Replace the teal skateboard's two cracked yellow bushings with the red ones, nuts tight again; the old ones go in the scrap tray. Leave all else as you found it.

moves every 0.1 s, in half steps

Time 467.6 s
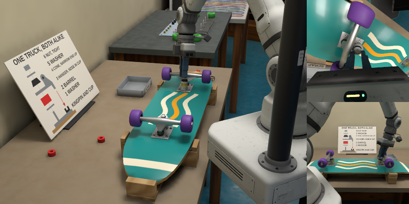C525 R529637594493597476524478406018e563516546

hold
hold
R501500499500500500496
hold
R501500499501474507496
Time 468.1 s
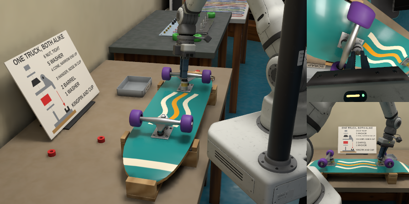C525 R529637594493597476525478406013e563516546

R503500497505432517500
R504500496507398524500
R504500496508386528500
R506500497508384528500
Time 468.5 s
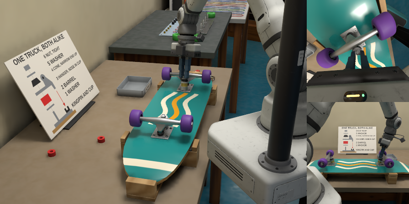C525 R529637593493597475576489436013e564516546

R507500499511384528500
R506500500511384528500
R507502502511384528500
R506502503510384527500
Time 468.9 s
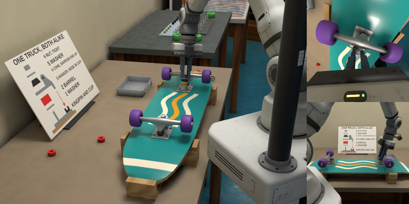C525 R530637592492597475599511512013e564516546

R506502503510386527500
R503502503508410523500
R501500501506452511500
R499500501503484503510
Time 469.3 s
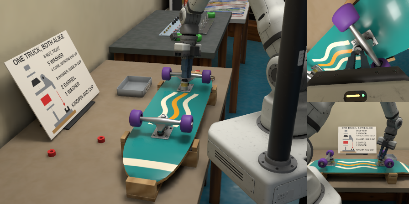C525 R531637593493597475571522566013e564516546

R499500501500498500505
hold
hold
hold
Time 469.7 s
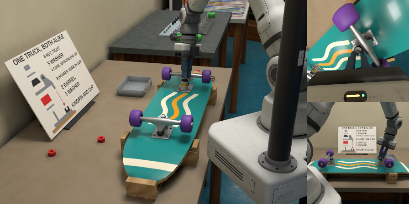C525 R531637593493597475571523567016e564516546

hold
R500500500
hold
R500496500499516496500
R500488500497548489500
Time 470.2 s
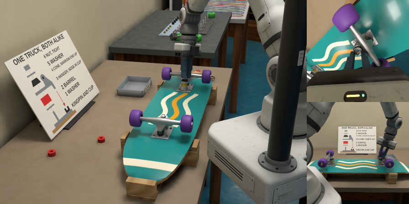C525 R531637593493597475574522564018e564516546

R500484500496576482500
R497488497492590477500
R494496497490596476500
R493500498492600474500
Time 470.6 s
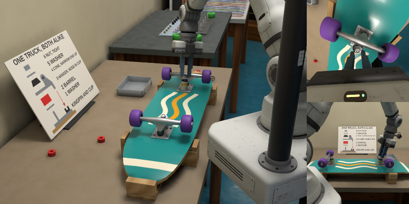C525 R531634593493597475597512520018e565515545

R494500500493600476500
R494500500493598476500
R494500503492598474500
R494500506492600474500
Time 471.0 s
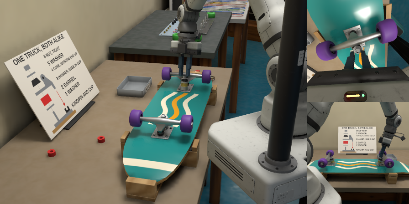C525 R529635593493597475583492445018e564515545

R497500506493600476500
R497500506492600477500
R500504503493578482500
R500514500496542490500
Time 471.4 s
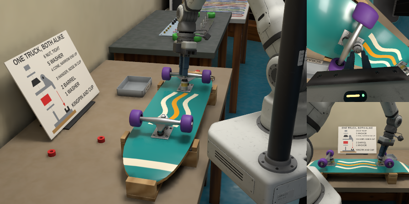C525 R529635594493597475535479409018e564516546

R503516497500512497492
hold
hold
hold
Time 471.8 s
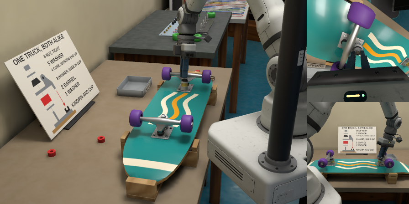C525 R529637594493597475525478406013e563516546

R500500500500500500496
R500500500500500500496
R501500499503476506504
R501500496505432517500
R503500494508398526500
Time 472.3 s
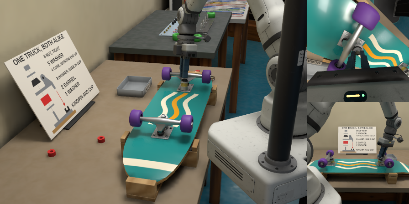C525 R529637593493597476536480409013e563516546

R504500496510386527500
R504500496510384527500
R506500497510384527500
R504500499508384528500
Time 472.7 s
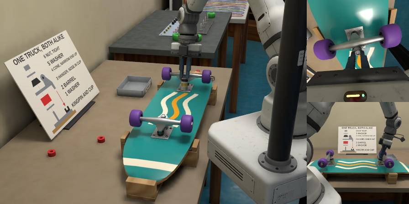C525 R530636593493597475596500471013e564516546

R506502500508384528500
R506502500510384530500
R506502503511384528500
R504502501508408523500
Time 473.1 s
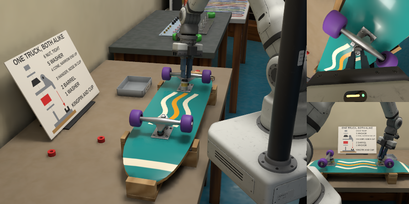C525 R531637593492597475585519549013e564516546

R501502501506452511500
hold
hold
R500500500500500500510
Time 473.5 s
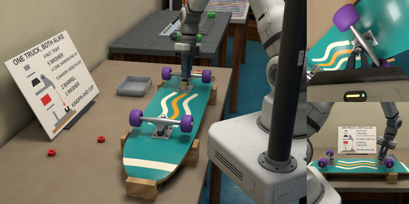C525 R531637593493597475571523567013e565516546

R500500500500500500505
hold
hold
R500500500500506497500
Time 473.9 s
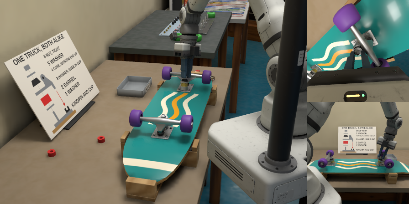C525 R531637593493597475571523567018e565516546

R500492500497532491500
R501484499496562484500
R499486499493586479500
R494492497492594477500
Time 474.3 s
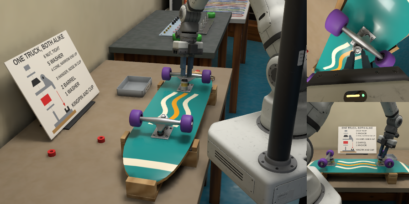C525 R531634593493597476592516536018e565514545

R493500498490598476500
R494500500492600474500
R494500500492600474500
R494498503493598476500
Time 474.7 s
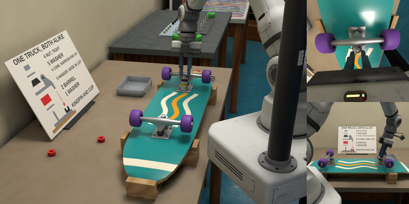C525 R530634593493597475597501476018e564515545

R496500504493598476500
R496500504493600476500
R496500504490600476500
R497502506492594477500
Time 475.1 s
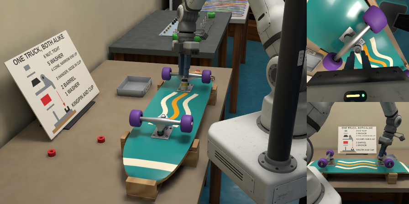C525 R529634593493597475551482416018e564515545

R500510503496560484500
R501516499499524493492
hold
R501508499
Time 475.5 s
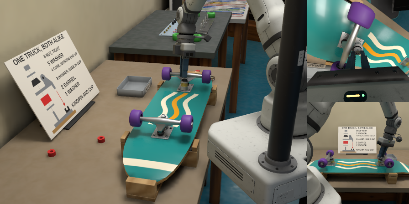C525 R529636594493597475525478406014e563516546

R501504499501500501495
R501504499500492503500
R503502497503454511500
R504502496507412521500
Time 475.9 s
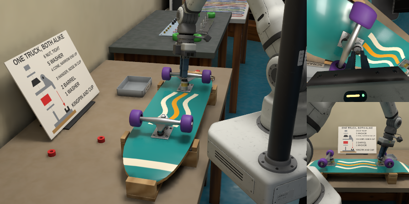C525 R529636594493597475536479409013e563516546

R504502496510388527500
R504502496510384530500
R506504497510382530500
R507504499510382530500
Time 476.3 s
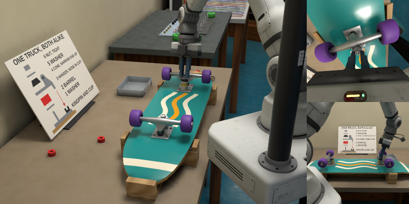C525 R529636593492597475587494452013e564516546

R506504500511382528500
R506504500511382528500
R506504503511382528500
R504504504510390527500
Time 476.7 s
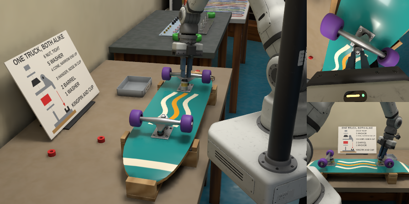C525 R531636593493597475594515530013e564515546

R503504503507426518500
R501504501504468507510
R500504500501492501505
hold
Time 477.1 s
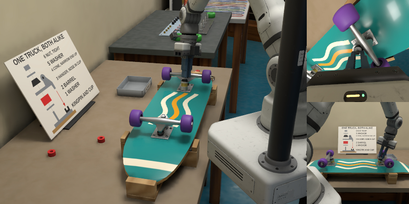C525 R531636593493597475571523566013e565516546

hold
R499500501501506499500
R500490500497532491500
R500484500496562484500
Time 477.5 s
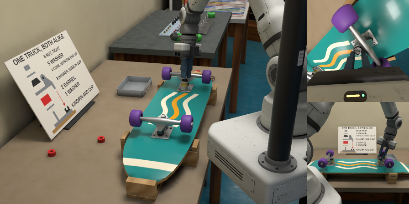C525 R531636593493597475577521560018e565515546

R499486499493584479500
R494492497492594477500
R493498498492598474500
R494500500492598474500
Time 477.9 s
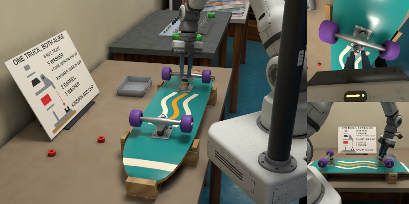C525 R530634593493597475600508502018e565515545

R494500500493600476500
R494500503493600476500
R494500503493600476500
R496500504490598476500
